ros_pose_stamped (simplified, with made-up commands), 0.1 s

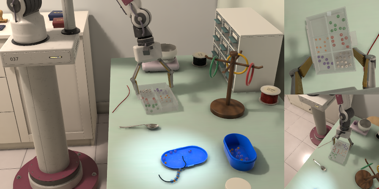R 363 527 28, 26 15 -95, 15 -98 -11, 125. Camera 1561 403 680, -87 5 -49, 7 100 -2
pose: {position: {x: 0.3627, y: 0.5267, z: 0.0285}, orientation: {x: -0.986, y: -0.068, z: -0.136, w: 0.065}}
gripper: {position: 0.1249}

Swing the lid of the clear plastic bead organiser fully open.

pose: {position: {x: 0.3627, y: 0.5267, z: 0.0283}, orientation: {x: -0.986, y: -0.068, z: -0.136, w: 0.065}}
gripper: {position: 0.1041}
